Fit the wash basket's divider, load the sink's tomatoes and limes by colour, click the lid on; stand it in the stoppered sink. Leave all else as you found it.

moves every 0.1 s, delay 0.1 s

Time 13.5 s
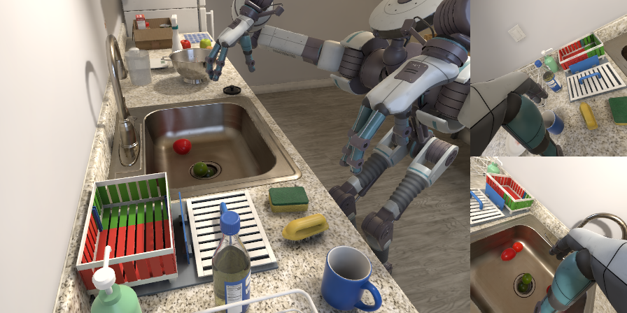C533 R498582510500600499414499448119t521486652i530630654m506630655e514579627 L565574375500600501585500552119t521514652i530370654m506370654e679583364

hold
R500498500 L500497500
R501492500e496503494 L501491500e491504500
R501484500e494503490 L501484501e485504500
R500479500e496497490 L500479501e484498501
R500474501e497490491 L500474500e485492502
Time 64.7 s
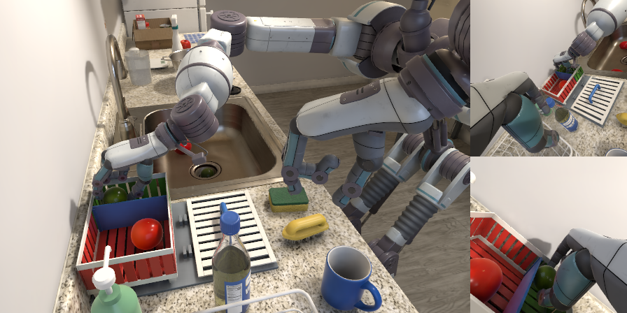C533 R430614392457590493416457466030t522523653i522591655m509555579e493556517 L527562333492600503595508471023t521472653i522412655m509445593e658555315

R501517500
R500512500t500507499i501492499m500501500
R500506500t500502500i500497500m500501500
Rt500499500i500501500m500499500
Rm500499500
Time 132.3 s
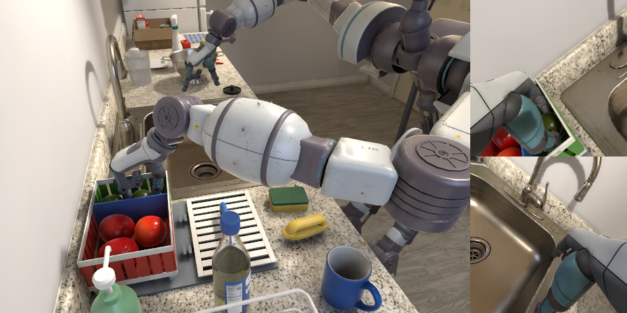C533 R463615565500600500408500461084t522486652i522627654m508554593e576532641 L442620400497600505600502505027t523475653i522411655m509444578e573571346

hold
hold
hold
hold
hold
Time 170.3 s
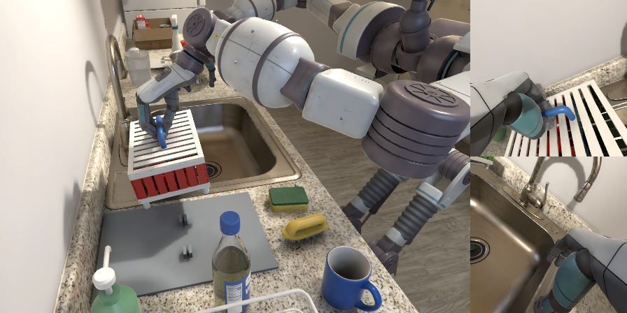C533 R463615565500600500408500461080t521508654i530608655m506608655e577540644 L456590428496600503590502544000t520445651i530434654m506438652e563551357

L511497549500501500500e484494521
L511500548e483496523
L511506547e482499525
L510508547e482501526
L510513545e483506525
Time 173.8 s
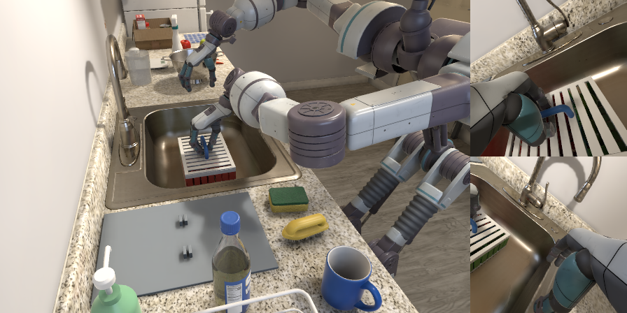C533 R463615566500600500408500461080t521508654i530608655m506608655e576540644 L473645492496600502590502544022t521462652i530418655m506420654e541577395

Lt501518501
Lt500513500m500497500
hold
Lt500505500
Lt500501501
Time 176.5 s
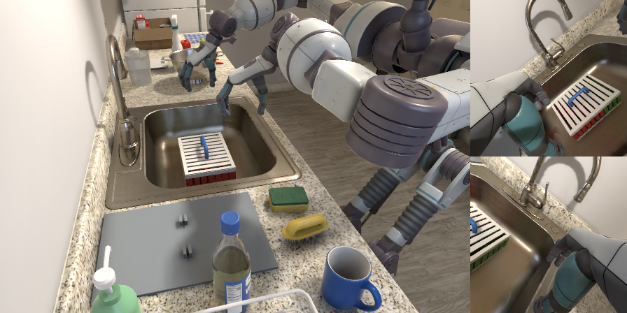C533 R463615566500600500408500461080t521508654i530608655m506608655e577540644 L506599472499600500600501506080t521493654i530392655m506392654e560552361

hold
hold
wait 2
L499501500
L499501499
hold
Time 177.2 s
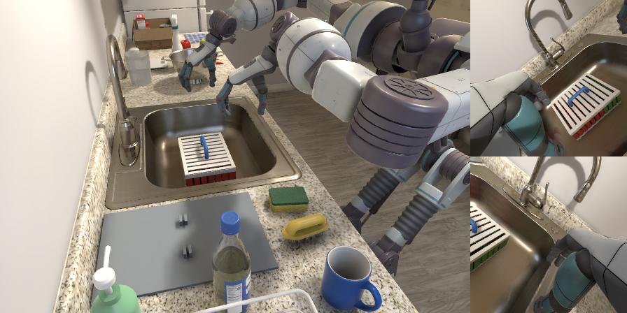C533 R463615566500600500408500461080t521508654i530608655m506608655e577540644 L505600471500600500600500506080t521493654i530392655m506392654e560552360

hold
hold
hold
hold
hold
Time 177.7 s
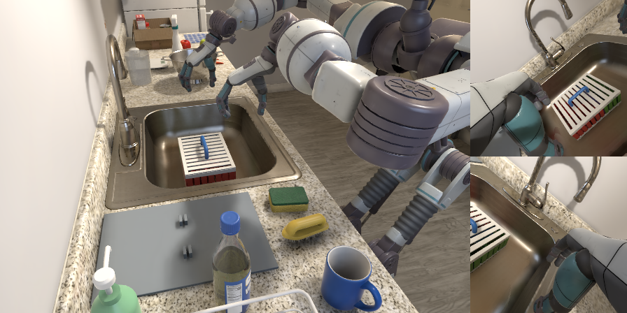C533 R463615566500600500408500461080t521508654i530608655m506608655e577540644 L505600471500600500600500506080t521493654i530392655m506392654e560552360

hold
hold
hold
hold
hold
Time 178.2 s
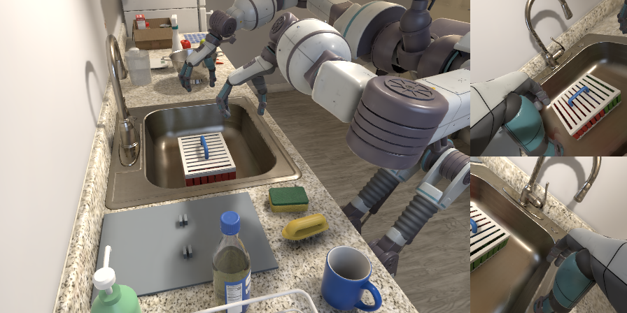C533 R463615566500600500408500461080t521508654i530608655m506608655e577540644 L505600471500600500600500506080t521493654i530392655m506392654e560552360

done
